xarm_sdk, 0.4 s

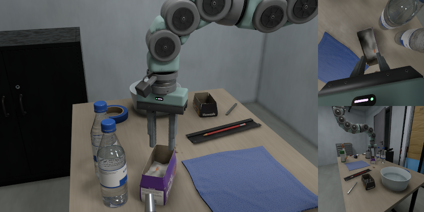R 201 314 881, 0 1 -100, 52 86 1, 37. Base. Camera -414 472 1284, 88 -22 -43, -24 -97 -1
arm.set_servo_cartesian([200.8, 313.7, 881.1, 179.6, -0.3, 148.8])
arm.set_gripper_position(285)
base.move(0.0, 0.0, 0.0)

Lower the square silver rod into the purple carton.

arm.set_servo_cartesian([215.2, 296.5, 886.4, 180.0, -13.5, 136.9])
arm.set_gripper_position(259)
